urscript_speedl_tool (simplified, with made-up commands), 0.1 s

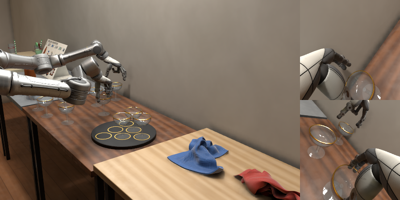R -263 593 1818, 0 100 0, 54 0 84, 78, tips 11 5 134, 26 99 136, 6 98 135, -11 43 68. L -222 555 2084, 0 100 0, -98 0 -22, 101, tips 9 7 134, 26 -109 135, 7 -109 135, -11 -43 71. Base. Camera 696, 0 32 95, 100 0 0

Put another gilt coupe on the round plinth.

right: speedl(in_tool([-0.017, -0.016, -0.068, 0.00, 0.00, 0.00]), a=5)
right: rq_move(101)
right: set_thumb([0.000, 0.000, 0.000])
right: set_index([0.000, 0.000, 0.000])
right: set_middle([0.000, 0.000, 0.000])
right: set_ring([0.000, 0.000, 0.000])
left: speedl(in_tool([0.000, 0.000, 0.000, 0.00, 0.00, 0.00]), a=5)
left: rq_move(8)
left: set_thumb([0.000, 0.000, 0.000])
left: set_index([0.000, 0.000, 0.000])
left: set_middle([0.000, 0.000, 0.000])
left: set_ring([0.000, 0.000, 0.000])
set_base([0.000, 0.000, 0.00])
